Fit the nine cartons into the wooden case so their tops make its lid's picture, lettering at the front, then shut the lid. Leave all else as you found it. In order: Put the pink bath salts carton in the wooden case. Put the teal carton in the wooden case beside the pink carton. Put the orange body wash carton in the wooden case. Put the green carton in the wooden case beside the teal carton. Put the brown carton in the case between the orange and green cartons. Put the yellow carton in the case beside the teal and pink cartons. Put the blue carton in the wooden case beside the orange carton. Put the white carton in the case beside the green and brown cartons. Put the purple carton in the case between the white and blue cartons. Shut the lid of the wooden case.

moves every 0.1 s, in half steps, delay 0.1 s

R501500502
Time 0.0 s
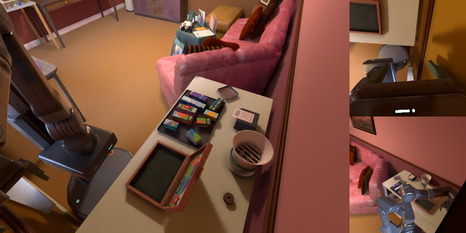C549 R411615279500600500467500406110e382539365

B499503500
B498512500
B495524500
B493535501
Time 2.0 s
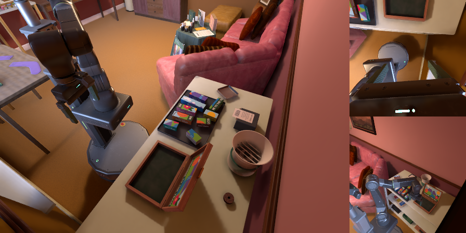C549 R422615356500600500468500405110e392539441

hold
R511504511500500500460
R526512520500500500460
R550524538500500500460
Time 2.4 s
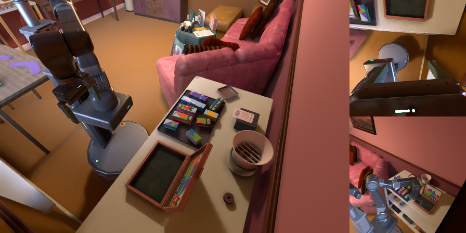C549 R423615356500600500468500405110e392539441

R570536553
R588546565
R597550572500502500467
R601552577
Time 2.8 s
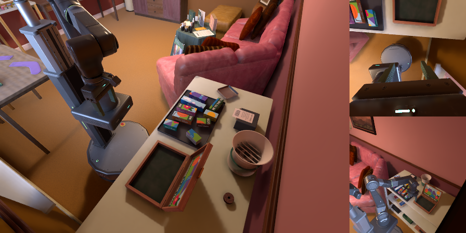C549 R439624368499600500467500405060e391539442

R601552577501502497500
R603552576501504497500
R603552576
R603552576
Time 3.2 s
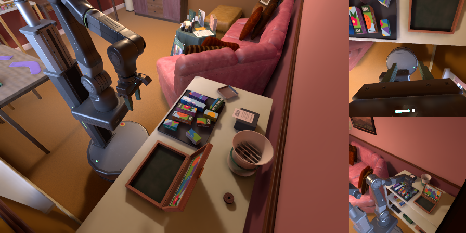C549 R461635384499600500465499406057e395539439

R601554577501502497500
R601554577501504497500
R603552576
R603552576502502499500
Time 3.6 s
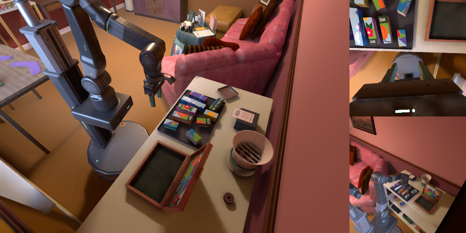C549 R482647400499600500463499407057e409540436

R602554574502504499500
R602556574
R600560573
R593566567499502498500
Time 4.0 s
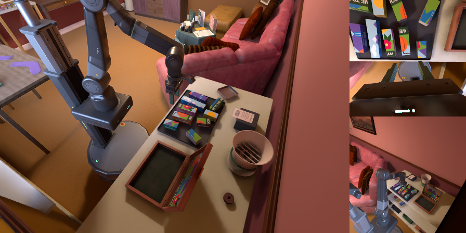C549 R501657414499600500462500408057e429545437

R581570559
R557566543
R534558525
R515542509
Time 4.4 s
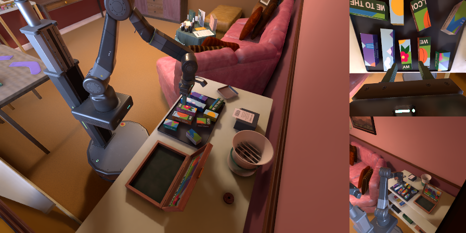C549 R519673427499600499461499408057e448554442

R504528500
R499514498
R497508499
hold
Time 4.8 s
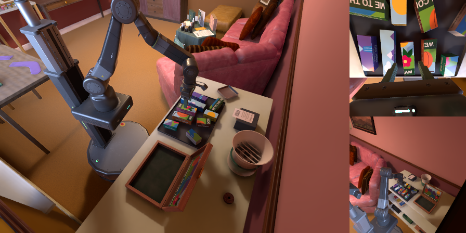C549 R520678428500600500461499408057e453557443

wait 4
R497498499
hold
R497498499
R497498499
hold
R497500499
R497512499
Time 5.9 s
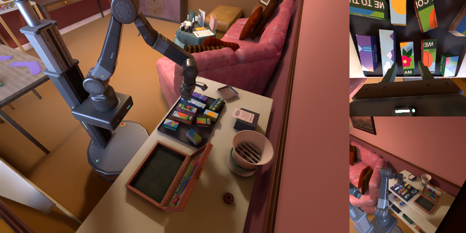C549 R520679428500600500461500408057e453557442

R496524500
R496532500
R497532499
R499528498
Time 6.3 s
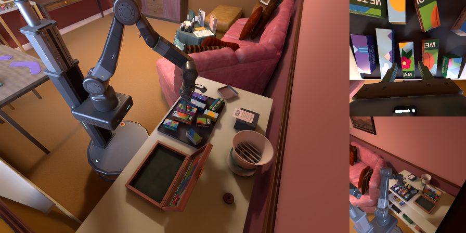C549 R519682428500600500461500408057e455559442

R497520499
R498510501
R498504501
hold
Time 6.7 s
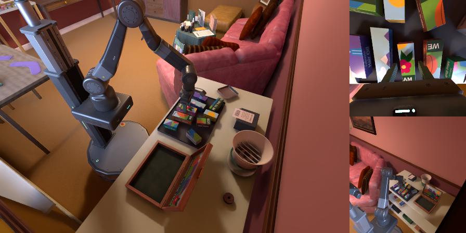C549 R519688427500600500461500408057e458561442

R497500499502500499480
hold
hold
hold
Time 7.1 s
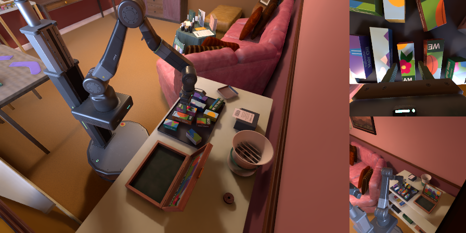C549 R519688427500600500461500408048e458561442

hold
hold
R500484500
R499466498
R492450486
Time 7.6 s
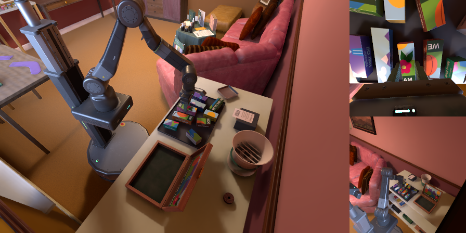C549 R519687427500600500461500408038e458561442

R484442468
R469446435500502500500
R456456404
R447468383500502500500
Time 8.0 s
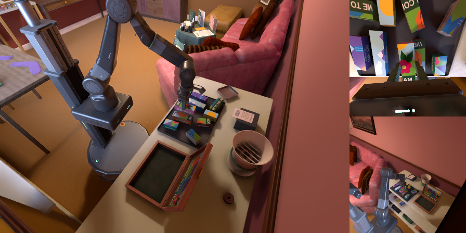C549 R515676418500600500460500408038e450556439

R444478376498504501500
R443486374498504501500
R443490374500504500500
R443492372
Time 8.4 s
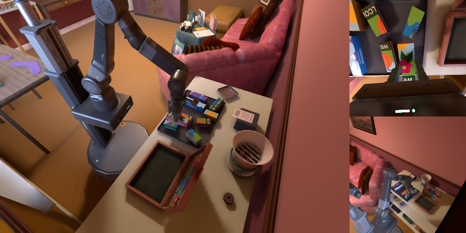C549 R503672391500600500458500409038e443553428

R443492372498504501500
R443492372498504501500
R441492375498504501500
R443492372
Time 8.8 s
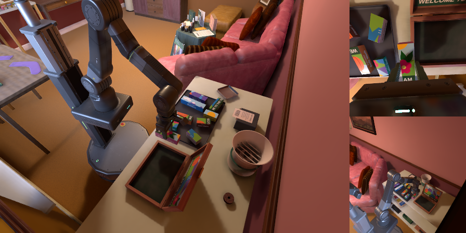C549 R491670364500600501456501410038e439553415

R443492374498504501500
R443492374
R443494374500504500500
R444498376
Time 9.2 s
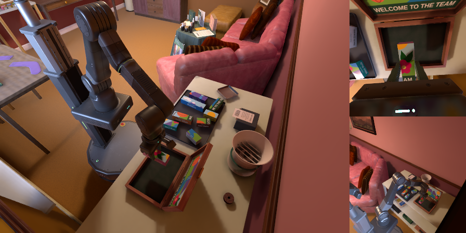C549 R479669337500600501454500411038e437557402

R448504385498502501500
R458510409
R471518436
R484520468
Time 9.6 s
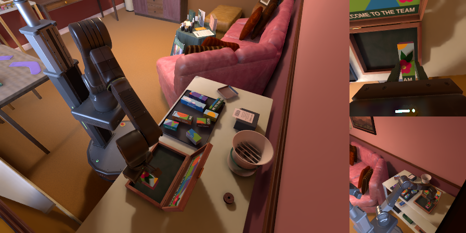C549 R469671315500600501452501412038e435563387

R494520490
R501512502
R502508504
hold
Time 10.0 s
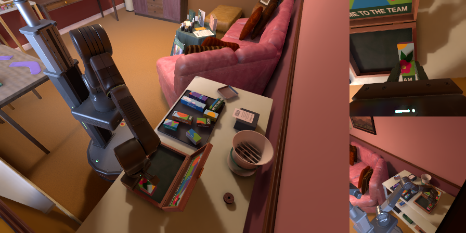C549 R468675312500600500452500412038e436567383

hold
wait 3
R500496504
hold
hold
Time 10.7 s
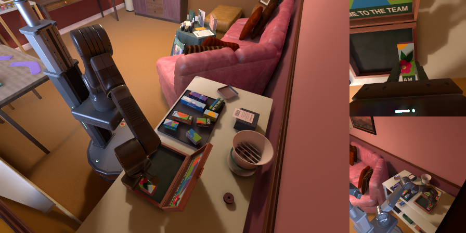C549 R469675312500600500452500412038e436567383

hold
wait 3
R496504502
R494510500
R494518500
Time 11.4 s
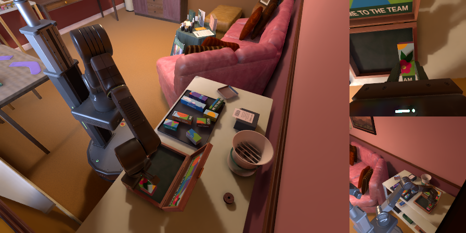C549 R468676312500600500452500412038e436567383

R499522503
R499526503
R499526503
R496524502
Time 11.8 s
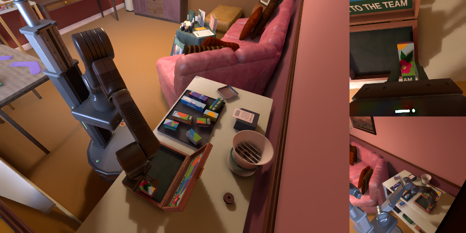C549 R468681312500600500452500412038e437569381

R496522500
R496516500
R498508501500500500504
hold
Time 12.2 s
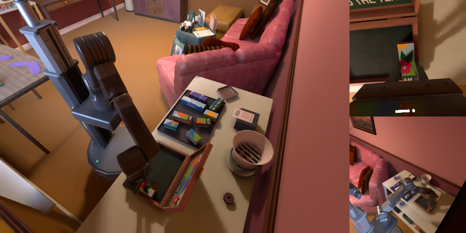C549 R467686312500600500452500412038e438571379

R499498503
hold
hold
hold
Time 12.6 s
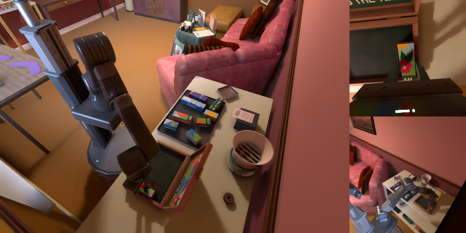C549 R467686312500600500452500412042e438571379

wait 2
R498486501
R500470504
R505458517
R512458538500504500500
R522462569500518500500
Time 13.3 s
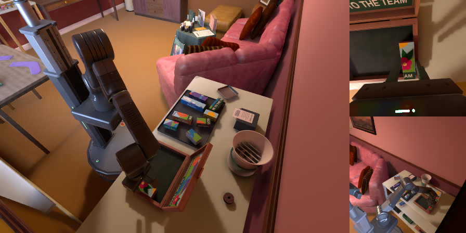C549 R468681313500600500452500412042e437568382

R532468597500536500540
R538476618500554500540
R540484626500568500540
R541490626500576500540
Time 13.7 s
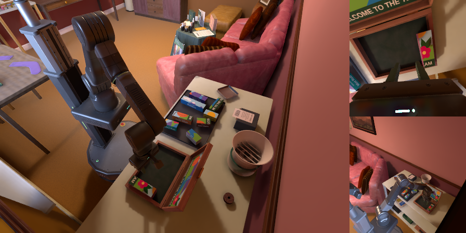C549 R474675332500600500433500426042e436560395

R542492628500578500532
R542492628499578498500
R540494628501578497500
R540496626502578499500
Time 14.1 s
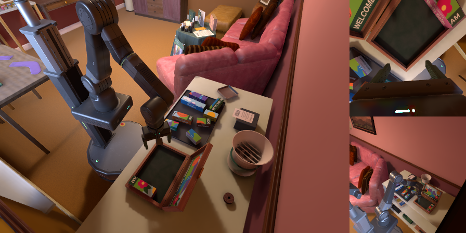C549 R483673358500600499404499474096e437553411

R542496626502574499500
R542500621502562499500
R536506613502546499500
R527516586500526500500
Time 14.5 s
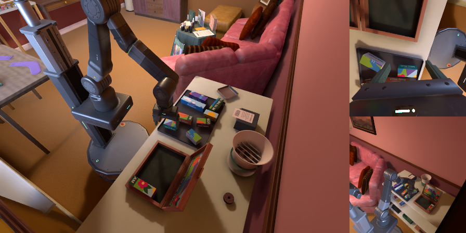C549 R492673385500600500403500525096e437550424

R520520559
R510522530502502499500
R502520510
R498514501
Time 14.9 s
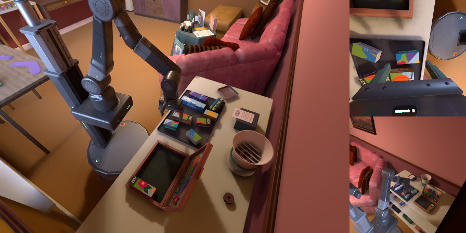C549 R497677399499600500407500537096e441551429

R498508501
hold
hold
hold
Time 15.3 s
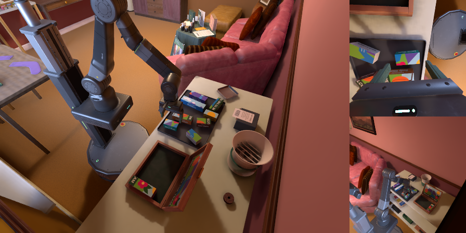C549 R497679399500600500407500536096e442552429

hold
hold
R499500498
hold
R497500499
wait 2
R497510499
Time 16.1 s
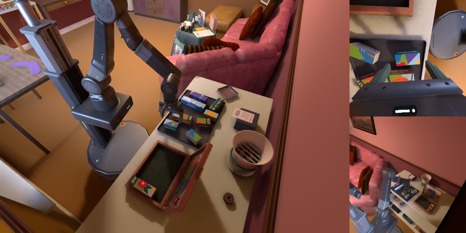C549 R497679398500600500407500536096e442552429

R497522497
R497532497
R497532499
R498526501
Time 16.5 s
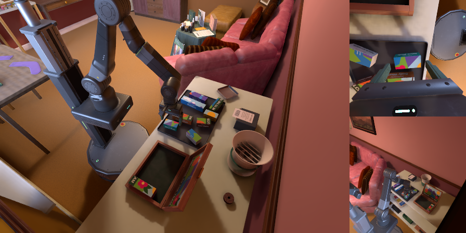C549 R496684398500600500407500536096e445554428

R498518501
R498510501
hold
R498500501
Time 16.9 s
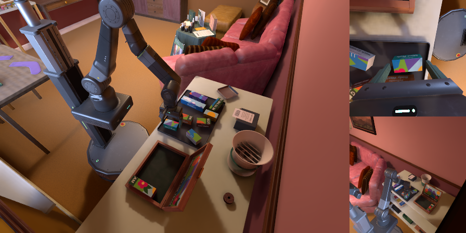C549 R496688398500600500407500536096e448556427

R498500501500500500480
hold
hold
hold
hold
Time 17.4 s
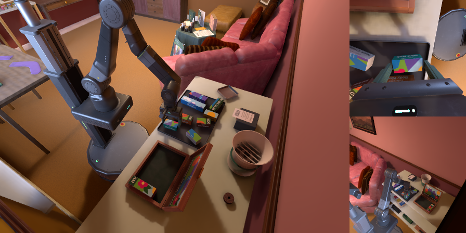C549 R496688398500600500407499536078e449556427

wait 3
R497484499
R497466497
R494450485499496498500
R491442467499488498500
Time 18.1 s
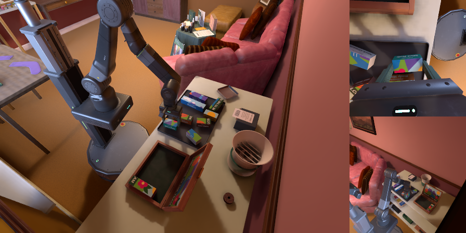C549 R496685398500600500407499536078e446554427

R484448440500458500500
R480458420500428500500
R478470416500408500500
R478480422500400500500
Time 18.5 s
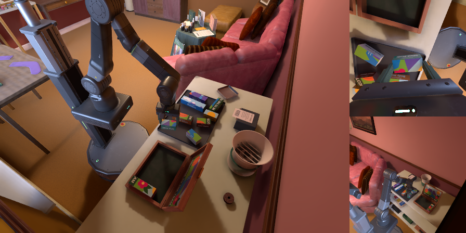C549 R494675386500600500400500508078e439551424

R481486428498396501500
R481488428498396501500
R480490426498396501500
R480492426500396500500
